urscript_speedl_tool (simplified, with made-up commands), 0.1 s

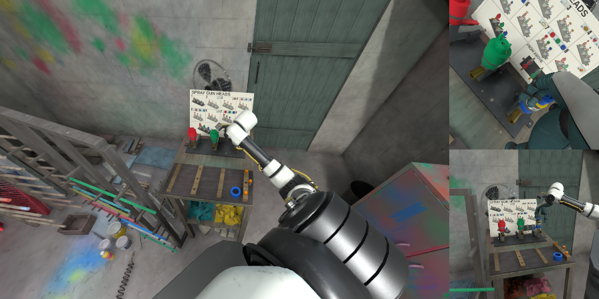R 47 543 588, 0 100 -1, -18 1 98, 59, tips 15 10 124, 24 84 125, 6 83 125, -10 40 66, -21 39 60. Base. Head -40 45. Camera 1538, 0 72 70, 100 0 0

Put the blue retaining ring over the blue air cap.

speedl(in_tool([-0.006, -0.015, -0.008, 0.00, 0.00, 0.00]), a=5)
rq_move(98)
set_thumb([0.000, 0.000, 0.000])
set_index([0.000, 0.000, 0.000])
set_middle([0.000, 0.000, 0.000])
set_ring([0.000, 0.000, 0.000])
set_little([0.000, 0.000, 0.000])
set_base([-0.007, 0.000, 0.00])
set_head([0.00, 0.00])
